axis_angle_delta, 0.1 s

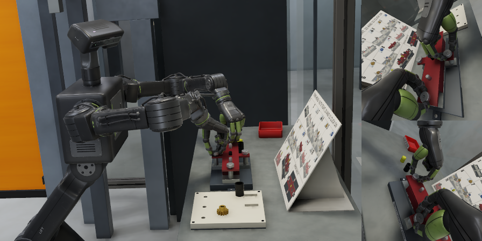R 434 4 89, 0 0 -100, 78 63 0, 16, tips 16 31 124, 23 63 125, 6 61 125, -10 40 59, -21 40 54. L 486 130 89, -1 1 -100, -58 81 1, 16, tips 15 -33 124, 24 -65 125, 7 -63 125, -10 -40 59, -21 -40 54. Base. Camera 525 -1689 703, -12 95 -28, 99 10 -7

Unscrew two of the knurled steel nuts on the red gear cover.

right position: 0.1 0.1 0.1; rotation: 0.01 0.01 1.00 18.3; gripper: 0.1; thumb: 0.0 1.8 -0.6; index: -0.2 -1.0 -0.3; middle: 0.0 -0.9 -0.4; ring: 0.0 0.1 -0.1; little: 0.0 0.1 -0.2
left position: 0.1 -0.1 0.1; rotation: -0.01 -0.01 1.00 18.8; gripper: 0.2; thumb: 0.2 -1.7 -0.6; index: -0.1 0.6 -0.2; middle: -0.1 0.9 -0.3; ring: 0.0 -0.1 -0.2; little: 0.0 -0.1 -0.2
base: 0.0 0.0 0.0
